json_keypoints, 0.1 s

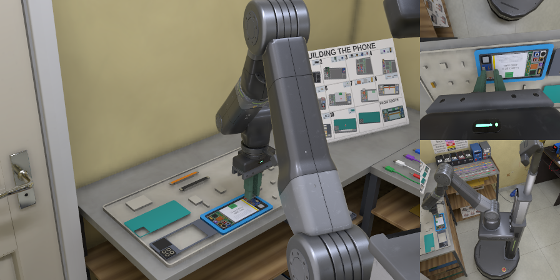R 554 -68 44, 0 0 -100, -37 93 0, 16. Base. Camera -556 429 866, 83 -28 -48, -32 -95 1
{"arm": {"points": [553.3, -67.6, 163.5, 560.4, -84.8, 43.6, 546.9, -51.2, 43.5]}, "base": [0.0, 0.0, 0.000]}

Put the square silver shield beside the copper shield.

{"arm": {"points": [543.1, -20.8, 162.9, 549.7, -36.5, 42.9, 536.9, -5.0, 42.9]}, "base": [-0.1, 0.0, 0.000]}
